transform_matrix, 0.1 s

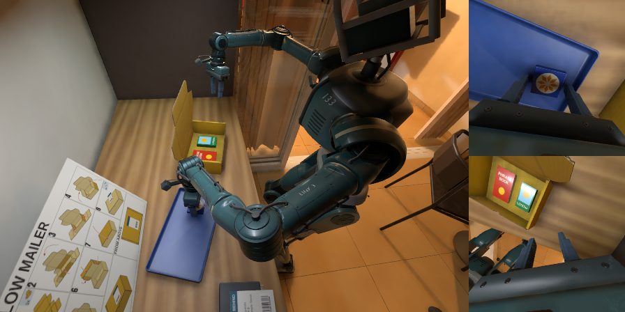R 500 -245 186, -1 21 -98, 71 -68 -16, 44. L 477 235 28, -1 0 -100, 9 -100 0, 72. Base. Camera 324 624 743, 5 -67 -74, -99 -15 6
right matrix: 0.702 0.712 -0.014 0.500 0.698 -0.683 0.214 -0.245 0.143 -0.160 -0.977 0.186; gripper: 0.044
left matrix: 0.996 0.089 -0.006 0.477 0.089 -0.996 -0.004 0.235 -0.006 0.004 -1.000 0.028; gripper: 0.072
base: 0.000 0.000 0.000

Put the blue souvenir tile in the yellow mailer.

left matrix: 0.996 0.090 -0.005 0.477 0.090 -0.996 -0.004 0.235 -0.005 0.004 -1.000 0.019
